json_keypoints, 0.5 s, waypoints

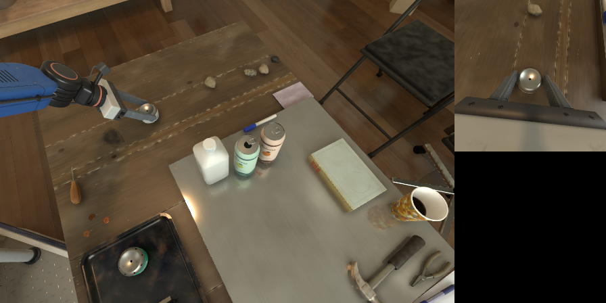R 295 790 15, 40 44 -80, 74 -67 0, 68. Camera 702 411 652, -12 42 -90, 96 28 0
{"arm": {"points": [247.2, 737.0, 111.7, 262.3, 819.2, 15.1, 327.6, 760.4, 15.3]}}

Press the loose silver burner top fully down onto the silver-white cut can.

{"arm": {"points": [249.0, 738.1, 110.0, 254.3, 826.8, 11.8, 337.5, 751.9, 12.5]}}
